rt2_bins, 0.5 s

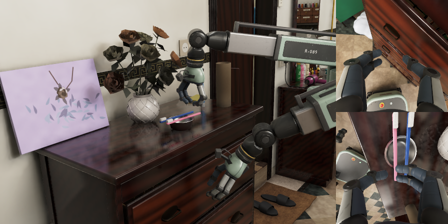R 632 -203 1042, 10 -12 -99, 63 -76 16, 15, tips 0 -17 130, 12 15 130, -12 15 131. L 603 31 819, 61 -19 -77, -10 -98 17, 45, tips 0 32 145, 12 -30 147, -12 -30 147. Camera 793 1023 1360, -6 -96 -27, -100 7 -5

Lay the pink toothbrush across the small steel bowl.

0 127 178 153 148 75 135 104 128 108 140 128 148 141 128 148 140 128 128 128 128 128 128 163 128 128 128 128 128 128 128 128 128
